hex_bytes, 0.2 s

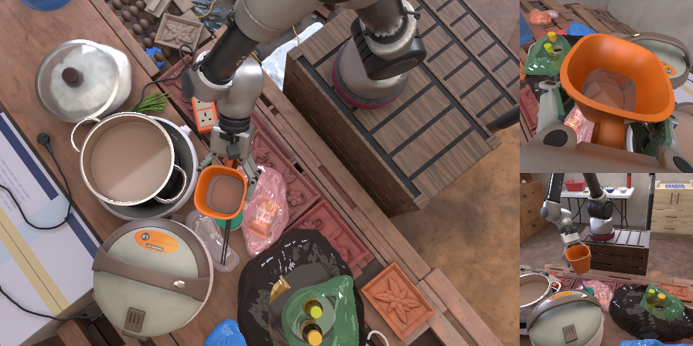R -79 1048 142, -13 64 -76, -97 10 24, 91. Camera 1308, -1 99 16, 100 1 0

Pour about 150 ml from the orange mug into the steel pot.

7A69C773B73B77F97A467
